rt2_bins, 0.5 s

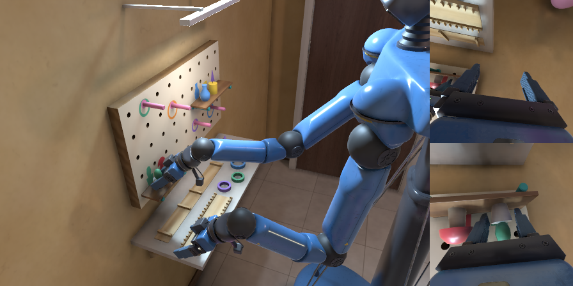R 725 222 214, 74 19 -64, -25 97 0, 56. L 516 399 178, 76 0 -64, 1 100 0, 90. Base. Camera 143 951 949, 36 -76 -54, -91 -41 -5

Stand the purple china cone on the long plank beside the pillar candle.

0 117 125 130 128 128 128 104 128 128 128 128 128 128 11 128 128 128
